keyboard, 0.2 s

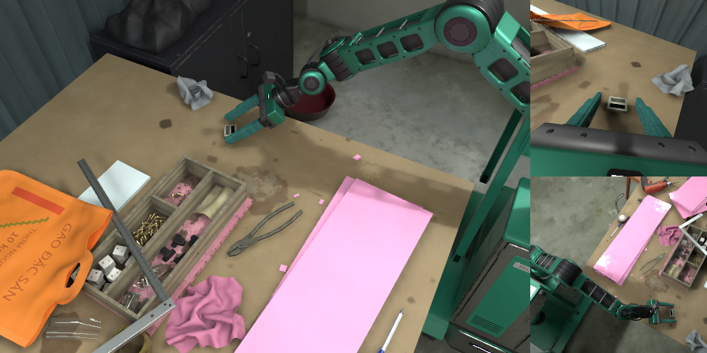R -135 945 942, -82 57 -4, -5 0 100, 79. Camera 1765, -3 78 63, 100 4 0

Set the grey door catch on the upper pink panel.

> x40
